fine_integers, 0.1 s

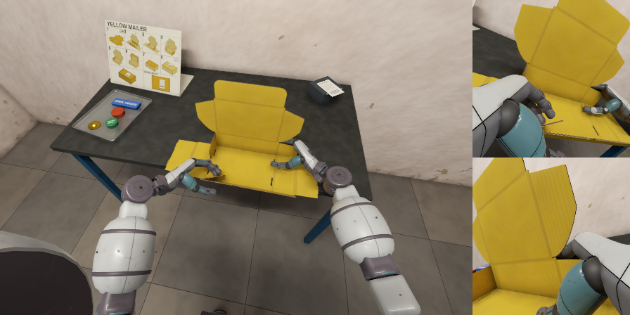R 665 -36 814, 8 86 -50, 90 16 40, 57, tips 22 21 153, 30 97 154, 5 98 154. L 483 170 840, 7 -85 -53, -100 -8 -1, 59, tips 21 -18 153, 30 -98 154, 6 -97 155. Base. Head 11 54. Camera 123 14 1519, 57 12 -81, 20 -98 0
66533,-3611,81433,-13143,-19788,-11996,5666,2212,2074,15332,3017,9746,15450,549,9813,15418,48291,17033,83962,16756,-15544,9411,5894,2115,-1844,15325,3031,-9822,15449,562,-9735,15453,0,0,0,1995,9502

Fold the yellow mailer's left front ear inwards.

66429,-3513,80526,-13105,-19981,-12105,6757,412,786,15137,2979,9378,15376,553,9836,15423,48371,17040,83886,16762,-15536,9380,5848,2125,-1862,15275,3046,-9878,15387,544,-9633,15445,13,4,1,1993,9506
